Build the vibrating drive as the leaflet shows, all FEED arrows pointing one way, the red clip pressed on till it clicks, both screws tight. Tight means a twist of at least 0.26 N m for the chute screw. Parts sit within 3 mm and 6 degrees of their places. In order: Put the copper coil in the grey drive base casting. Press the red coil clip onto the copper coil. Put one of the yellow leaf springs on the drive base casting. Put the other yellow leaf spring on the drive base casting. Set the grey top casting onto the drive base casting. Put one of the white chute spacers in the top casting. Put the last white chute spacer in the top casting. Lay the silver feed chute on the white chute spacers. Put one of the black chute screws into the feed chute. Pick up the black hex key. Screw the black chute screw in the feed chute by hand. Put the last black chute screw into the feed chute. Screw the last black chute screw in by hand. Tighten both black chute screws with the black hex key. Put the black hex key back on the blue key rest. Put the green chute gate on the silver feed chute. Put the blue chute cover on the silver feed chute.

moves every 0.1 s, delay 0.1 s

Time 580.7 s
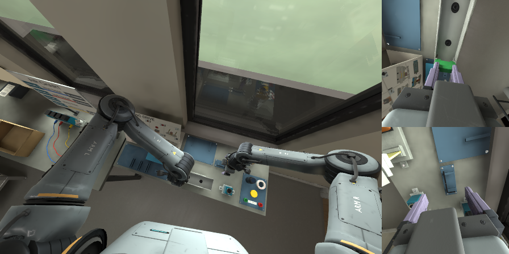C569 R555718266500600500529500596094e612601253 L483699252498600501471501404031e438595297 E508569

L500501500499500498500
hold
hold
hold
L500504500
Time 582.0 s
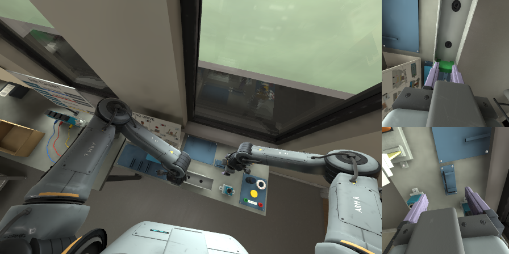C569 R555718266500600500529500596094e612601254 L483704252499600500471500404031e436598296 E508569

hold
L500501500500500500511
hold
hold
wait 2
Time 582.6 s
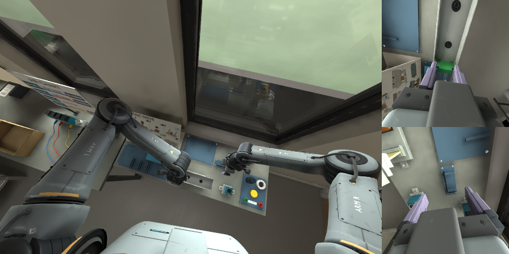C569 R555718266500600500529500596094e612601254 L483704252499600500471500404042e436598296 E508569

hold
hold
hold
hold
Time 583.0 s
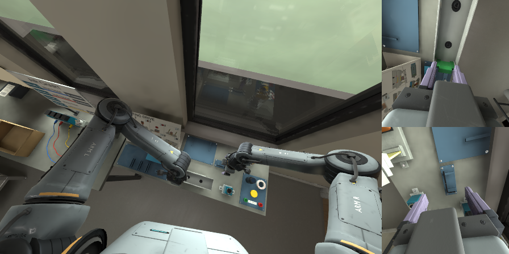C569 R555718266500600500529500596094e612601254 L483704252499600500471500404042e436598296 E508569

hold
L500494500e501494502
L500484501e502487504
L491485507
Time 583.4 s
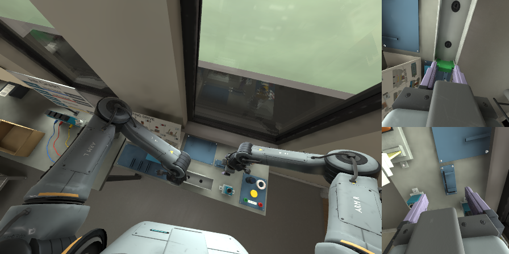C569 R555718266500600500529500596094e612601254 L483701252499600500471500404042e436596297 E508569

L475495517
L464508523e446497498
L462519526e435514486
L461527525e437517480
